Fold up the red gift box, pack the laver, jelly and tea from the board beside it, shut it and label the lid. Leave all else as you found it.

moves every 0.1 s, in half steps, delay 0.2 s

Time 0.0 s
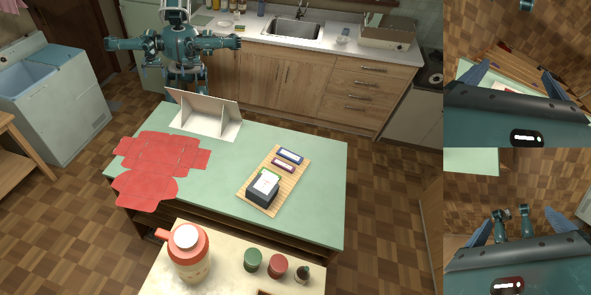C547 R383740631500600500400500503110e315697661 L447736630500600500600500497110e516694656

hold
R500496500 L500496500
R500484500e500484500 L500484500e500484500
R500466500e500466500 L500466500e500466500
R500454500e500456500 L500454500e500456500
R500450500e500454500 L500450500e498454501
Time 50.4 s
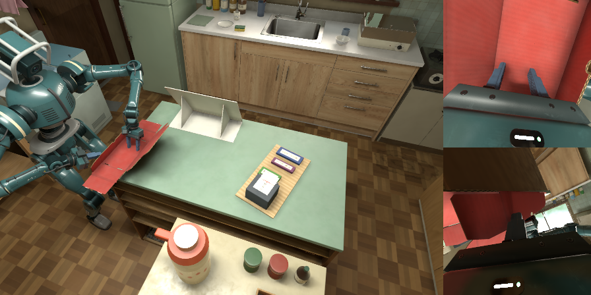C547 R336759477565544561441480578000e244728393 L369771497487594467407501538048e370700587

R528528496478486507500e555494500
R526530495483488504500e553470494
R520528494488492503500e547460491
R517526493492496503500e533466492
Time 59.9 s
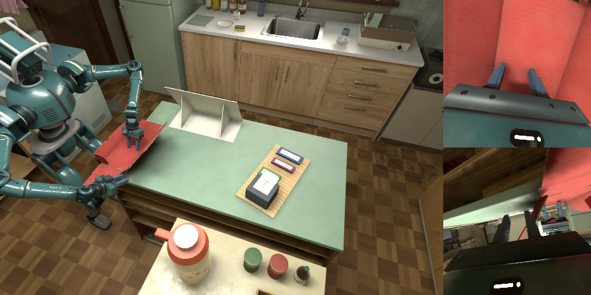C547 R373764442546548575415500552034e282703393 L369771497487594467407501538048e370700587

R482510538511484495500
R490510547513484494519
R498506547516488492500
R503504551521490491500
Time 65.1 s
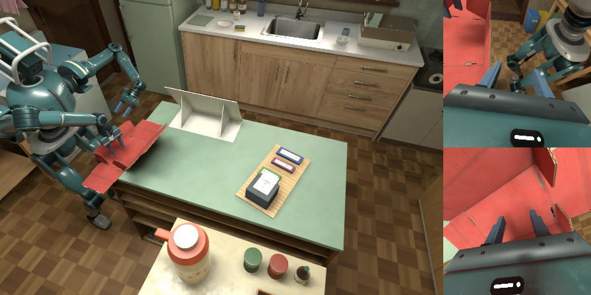C547 R357761486515599497438507422052e313661435 L340754550446549432422500562069e326700641

R501536502498498501500 L490514507500500500503
R500532500
R500524500
R500514500 L500500500
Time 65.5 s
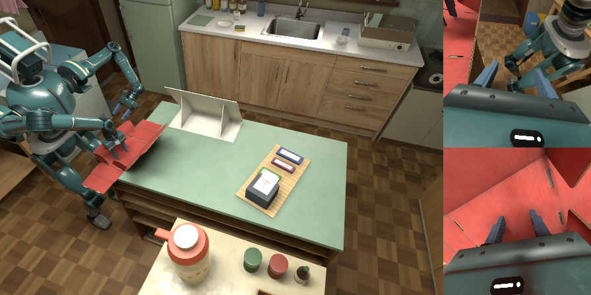C547 R358771487512599495441503420052e319668440 L336760553446547430421500561076e323699643

R500516500
hold
hold
hold
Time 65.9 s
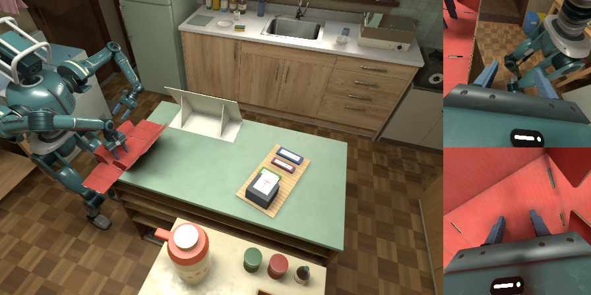C547 R358772487512599494441502420052e320669441 L336760554446547430421501561076e323699643

hold
R500516500503500498500 L504500499
hold
L503500498
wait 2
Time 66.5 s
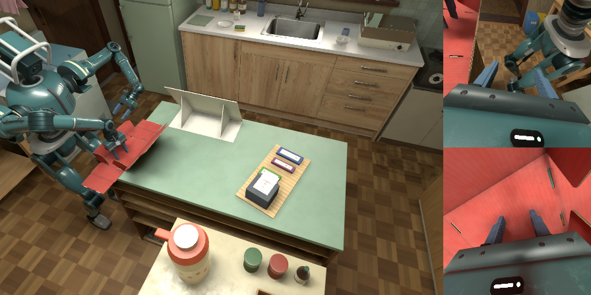C547 R358772487512599494440502420052e320670441 L336760554446547430421501561076e323699643

L511512495498500504500
L521522488494498506500
L532524479493494504500
L539518472495488503500
L542510465498482501500
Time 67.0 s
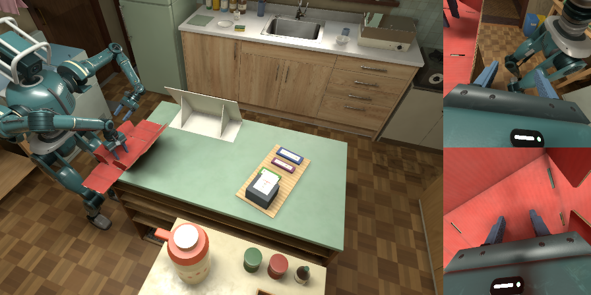C547 R358772487512599494440502420052e320670441 L339762552445545429421500561076e327700641

L542504462500480500500
L542502458500482500500
L539500457500484500500
L531502453500486500500
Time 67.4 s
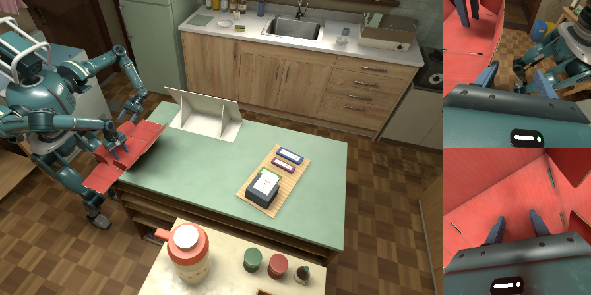C547 R358772487512599494440502420052e320670441 L347764545453542422414500552076e332703638

L525502450502488499500
L513502451502490499500e527504482
L505500449500492500500
L498500453
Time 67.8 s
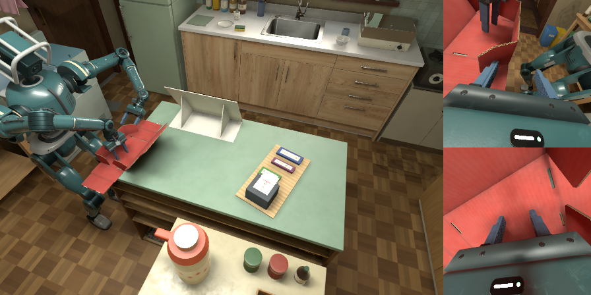C547 R358772487512599494440502420052e320670441 L354764536462542418409500542076e337705635

L496502457500498500490
L497502466500500500500
L502500474500500500474
L505500478
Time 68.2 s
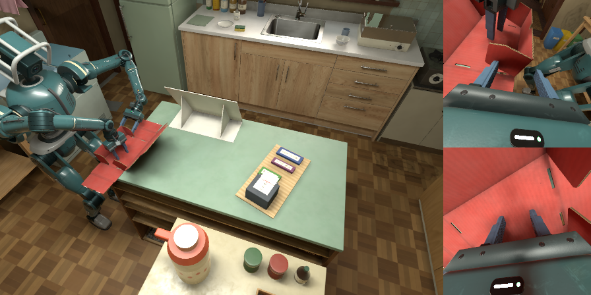C547 R358772487512599494440502420052e320670441 L353764526465542416408500539075e343707631

L503500479500500500477
L498500482
L495502489500500500477
L493502493
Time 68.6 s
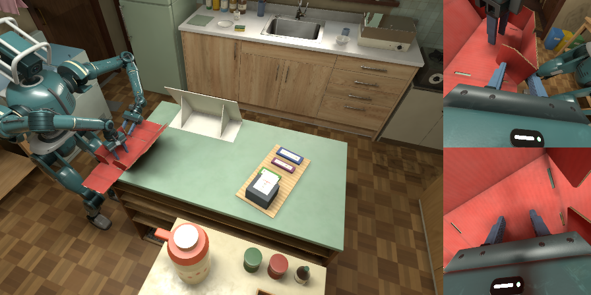C547 R358772487512599494440502420052e320670441 L353764521465542416408500539041e346708628

L494502494
hold
hold
L500502500501500502492
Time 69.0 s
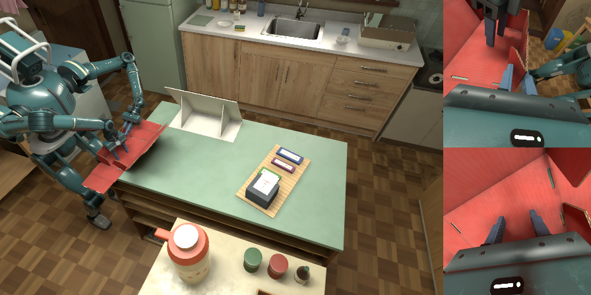C547 R358772487512599494440502420052e320670441 L352764519465542416408501539018e346708628

hold
hold
hold
hold
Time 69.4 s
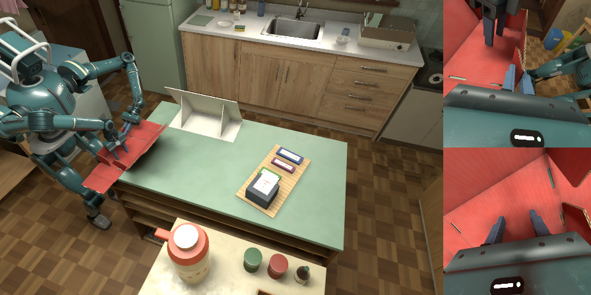C547 R358772487512599494440502420052e320670441 L351764519465542417408500539011e346708628

hold
L507500500500500500504
L510500501500500500508
L512500507
L513500513500500500516
L515500526
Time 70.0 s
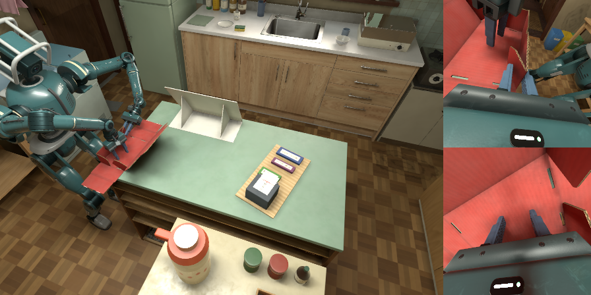C547 R358772487512599494440502420052e320670441 L352764519465542417408500539019e346708627

L513500534500496500522
L520498542502488499500
L528494546504480499500
L537492550504472499497
